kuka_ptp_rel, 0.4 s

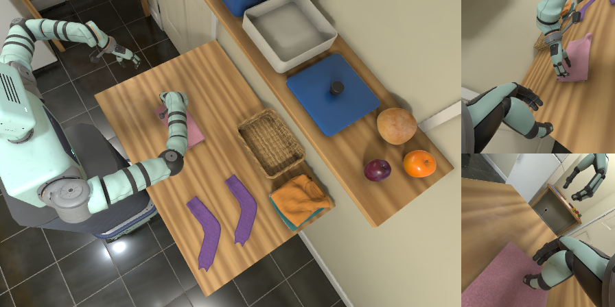R joints 78 21 -80 69 115 -52 -26, 486 86 42, -1 0 -100, -2 100 0, 29, tips 13 18 105, 18 60 106, 4 60 105. L joints 21 71 -12 128 88 -79 41, 425 271 159, 0 0 -100, -87 50 0, 34, tips 12 -16 104, 18 -63 105, 3 -63 105. Torso joints 256. Base. Camera 327 -541 1221, 23 22 -95, 84 -54 8

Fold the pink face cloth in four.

R: PTP_REL {A1 -0.69, A2 -2.31, A3 1.12, A4 -3.60, A5 1.88, A6 -2.05, A7 -4.01}
R: GRIP(28.9)
L: PTP_REL {A1 -0.85, A2 0.64, A3 0.90, A4 -0.10, A5 0.81, A6 0.68, A7 -1.22}
L: GRIP(34.4)
